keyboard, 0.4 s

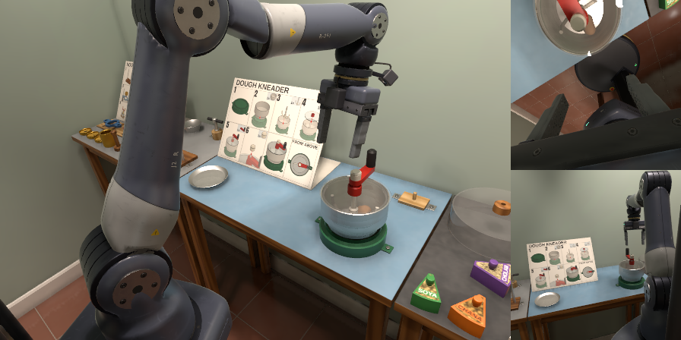R 133 325 595, -20 97 -15, 56 -1 -83, 80. Base. Camera 1390, -6 53 85, 99 11 0

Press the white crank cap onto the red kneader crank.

> a2 r2 s1
